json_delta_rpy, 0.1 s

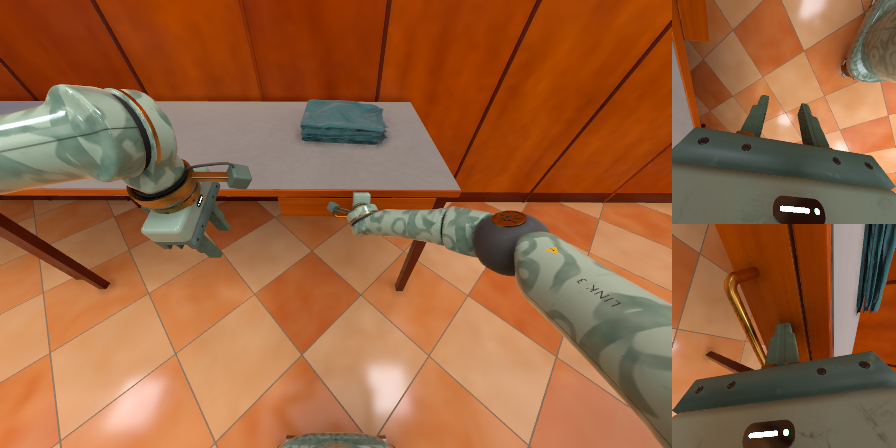R 762 -73 704, 84 0 -54, 54 -1 84, 0. L 457 205 914, 19 0 -98, -98 0 -19, 42. Base. Head 0 48. Camera 214 0 1219, 67 0 -74, 0 -100 0

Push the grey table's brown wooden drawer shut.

{"right": {"position": {"x": -5.9, "y": -0.1, "z": 2.9}}}
